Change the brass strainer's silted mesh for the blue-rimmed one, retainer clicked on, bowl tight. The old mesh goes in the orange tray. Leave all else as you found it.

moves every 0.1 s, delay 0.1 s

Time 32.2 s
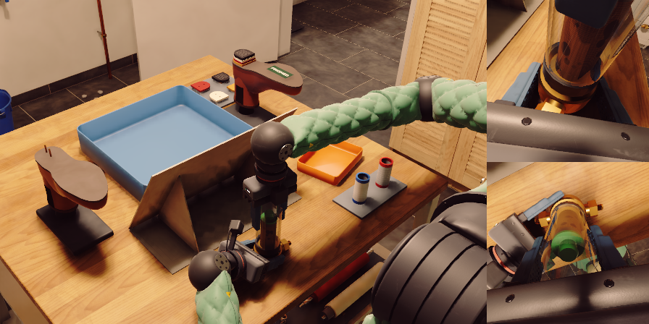C537 R516723483499600500567500574056e619680553 L518747484561542568574500433068e517754329

R502499499500446499500
R502499499500445499500e495478508
R503499499500445499500
R503499500500445500500
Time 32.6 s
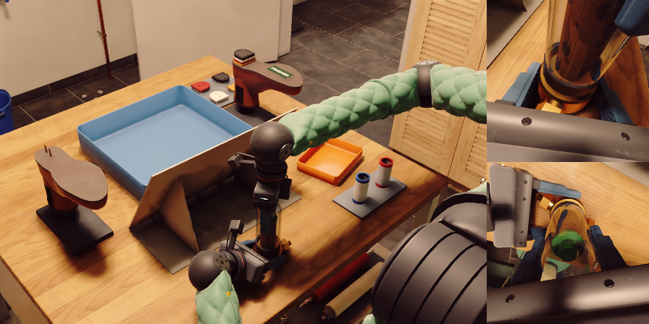C537 R516723482499600500505500600056e618672556 L518747484561542567574500433068e517754329

R503498500500445499500
R502498500501446499500
R502498500501447499500
R502497501501446499500
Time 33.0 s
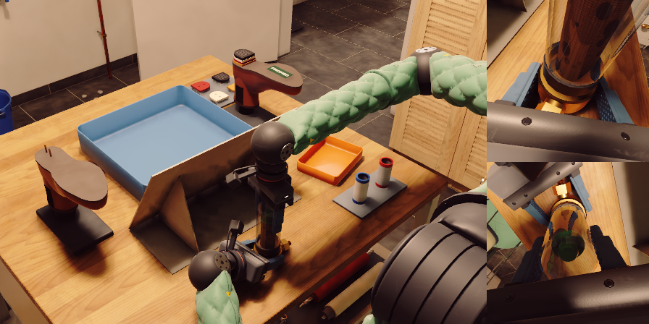C537 R516723482499600500433500575056e616665558 L518747484561542568574500433068e517754329

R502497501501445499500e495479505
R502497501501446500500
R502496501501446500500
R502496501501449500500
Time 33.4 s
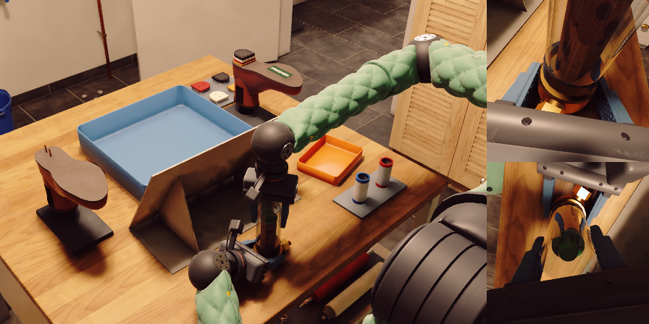C537 R516723482499600499400499506056e615657560 L518747484561542567574500433068e517754329

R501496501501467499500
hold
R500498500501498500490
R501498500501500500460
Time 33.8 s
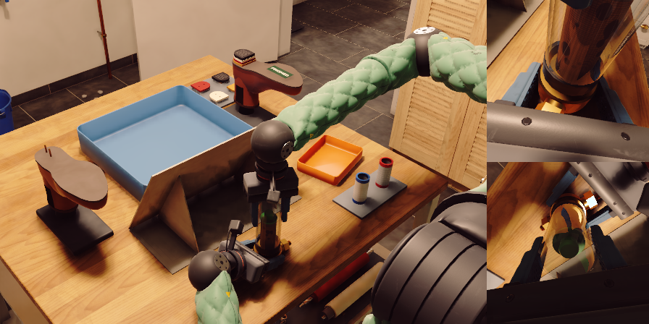C537 R516722482500600500403500477057e614654560 L518747484561542567574500433068e517754329

R501498499500500500460
R501499499500500500460
hold
hold
hold
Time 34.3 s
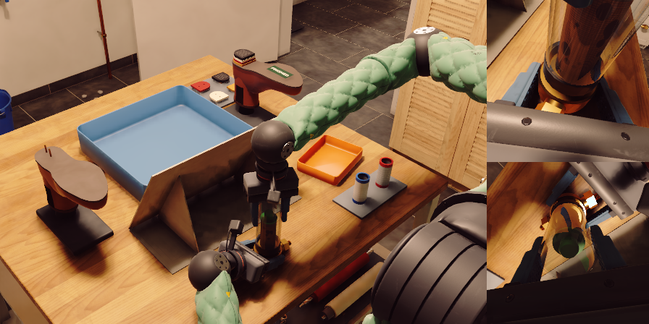C537 R516722482500600500403500477056e614654560 L518747484561542567574500433068e517754329

hold
R501492499500503500500
R501483499500507500500
R501469500500512500500
R500460500500516500500
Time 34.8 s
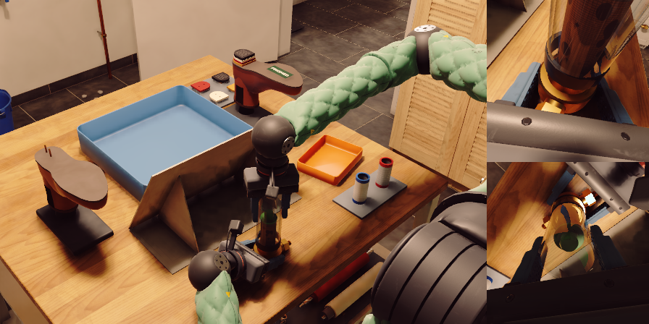C537 R516715483500600500401500486056e614652561 L518747484561542567574500433068e517754329

R500454499500518500500e497479503
R501452499500519500500
R502455500500519500500
R504462502500519500500
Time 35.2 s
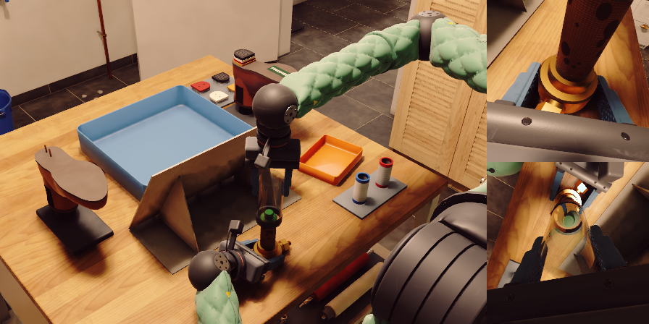C537 R516697483500600500401500513056e614643562 L518747484561542567574500433068e517754329

R511477509500519500500
R518495515500519500500
R523509520500519500500
R524513522500519500500
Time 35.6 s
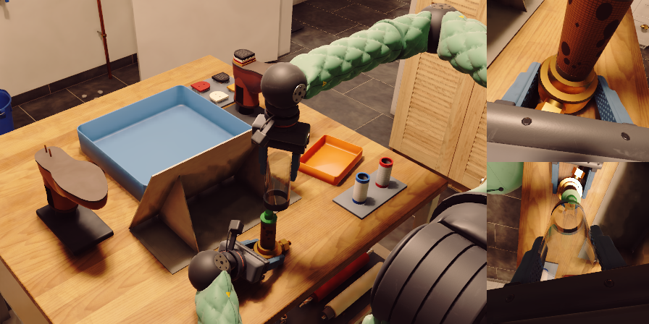C537 R523693488500600500409500540056e623642564 L518747484561542568574500433068e517754329

R525515522500519500500
R525515522500519499500e537507504
R524516523500519499500e537507503
R523515522501519500500e534507501
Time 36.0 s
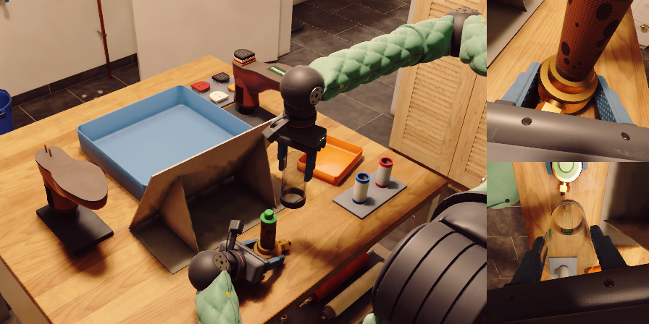C537 R533700498500600500423500564056e638645566 L518747484561542567574500433068e517754329

R522518519501520500500e532509500
R518520516500519500500e527510499
R513523512500519500500
R510526508500520500500
